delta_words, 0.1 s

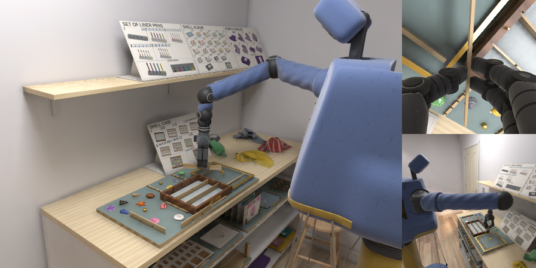R 28 660 1558, -2 100 -5, -3 -5 -100, 0, tips 0 -12 176, 15 9 178, -15 9 178. Base. Camera 772, 1 30 95, 100 -3 0

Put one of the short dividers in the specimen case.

R right 8 near 55 tipnear 1 cw 17t500512494i500490496m500490496 B500500500
